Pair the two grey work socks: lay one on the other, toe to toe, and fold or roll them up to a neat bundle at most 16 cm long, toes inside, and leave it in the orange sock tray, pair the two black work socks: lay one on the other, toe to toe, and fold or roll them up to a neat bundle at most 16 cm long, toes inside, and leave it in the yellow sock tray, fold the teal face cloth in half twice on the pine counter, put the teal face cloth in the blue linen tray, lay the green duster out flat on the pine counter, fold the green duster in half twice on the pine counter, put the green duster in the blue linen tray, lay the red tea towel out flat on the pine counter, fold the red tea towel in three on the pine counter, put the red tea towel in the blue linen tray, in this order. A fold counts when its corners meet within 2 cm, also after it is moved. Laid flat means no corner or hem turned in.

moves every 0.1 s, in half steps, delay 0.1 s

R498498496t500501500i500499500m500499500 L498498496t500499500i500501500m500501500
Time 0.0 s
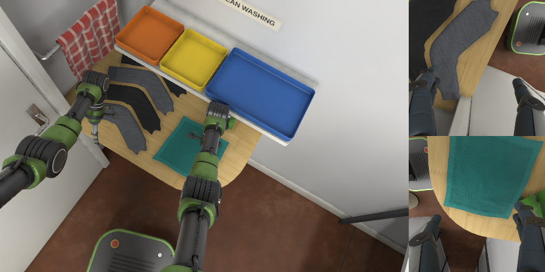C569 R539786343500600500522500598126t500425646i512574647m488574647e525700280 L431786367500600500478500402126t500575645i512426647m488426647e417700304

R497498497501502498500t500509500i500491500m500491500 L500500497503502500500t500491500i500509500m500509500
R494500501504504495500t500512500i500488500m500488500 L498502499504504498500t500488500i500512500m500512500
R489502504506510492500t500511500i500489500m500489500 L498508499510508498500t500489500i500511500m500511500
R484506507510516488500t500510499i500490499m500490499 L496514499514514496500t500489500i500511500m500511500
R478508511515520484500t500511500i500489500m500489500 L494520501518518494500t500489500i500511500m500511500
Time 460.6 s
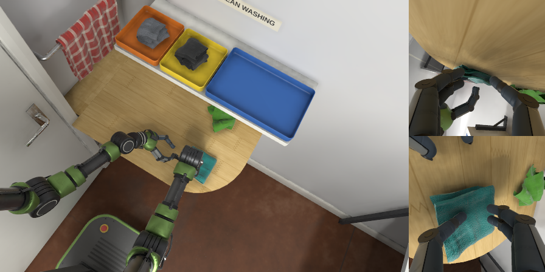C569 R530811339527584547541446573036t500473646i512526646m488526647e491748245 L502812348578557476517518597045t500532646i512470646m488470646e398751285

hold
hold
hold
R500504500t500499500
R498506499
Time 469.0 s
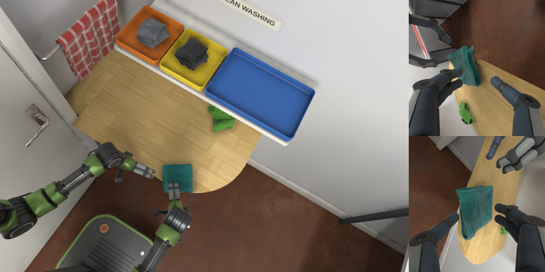C569 R508805301490562578492421561064t500459646i512540646m488540647e467751195 L481808322573567485440572535050t500534646i512467646m488467646e384754270

R495534483529506503500 L550520464477470512500
R497538487526504503500 L546524468478472511500
R495542493522504502500 L541526474482478509500
R493548502 L536528481488486506500
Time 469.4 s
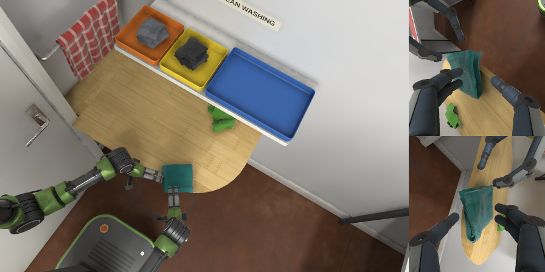C569 R508810299491551586495414551064t500459646i512540646m488540647e463750192 L488811317571570488432572518050t500534646i512467646m488467646e388754272

R491550511 L530526488
R491546514 L522524492496496502500
R493536512 L517518495
R494522508
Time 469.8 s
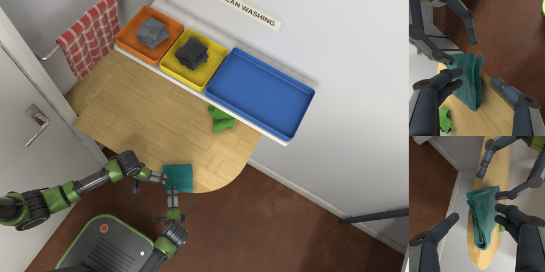C569 R507817301491547588496412547064t500459646i512540646m488540647e463750192 L493815316570571489430571512050t500534646i512467646m488467646e393753275

hold
R497504500
L498500499
hold
hold
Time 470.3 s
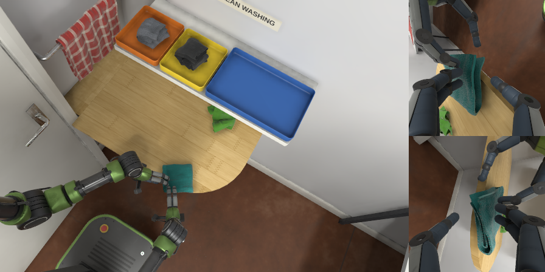C569 R506820302491547588496412547064t500459646i512540646m488540647e465751193 L494816315570571488430571511050t500534646i512467646m488467646e394753275

R501498496 L500500500500500497500
R499498492 L501502498501500496500
R500498484 L505506497499500492500
R499498479 L507508495499500489500
R501500473 L509508495499500486500
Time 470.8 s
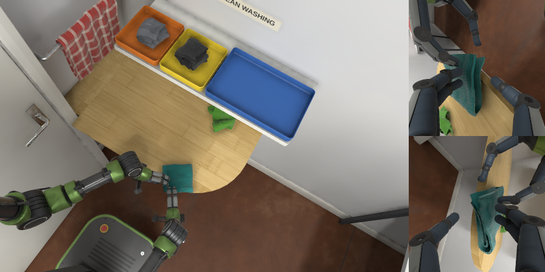C569 R506820301491547588495412547064t500459646i512540646m488540647e464750192 L495817315572569488432572511050t500534646i512467646m488467646e394753275

R501500467 L511508496497500485500
R501500467 L515506494499500486500
R501498470 L516504493499500489500
R502498476 L519502492
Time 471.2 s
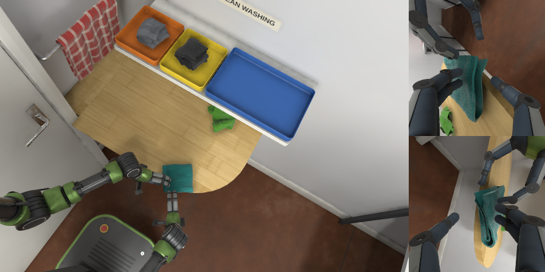C569 R507820296491547588496412547064t500459646i512540646m488540647e460749191 L497818315576563488438577510050t500534646i512467646m488467646e393753275

R501498480 L519500492
L519498492
L518498494
L515494494
